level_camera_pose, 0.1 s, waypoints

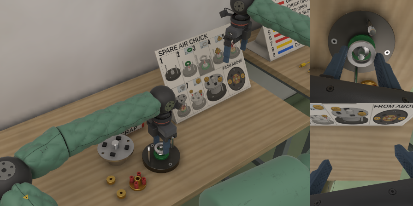R 304 741 1201, 0 100 0, 67 0 75, 110. L 17 920 884, 0 100 0, 57 0 -82, 47. Camera 986, 0 64 77, 100 1 0
R576685550500600500567500575110 L504730471500600500557500418047

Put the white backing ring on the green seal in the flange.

L504731471500600499557500418044
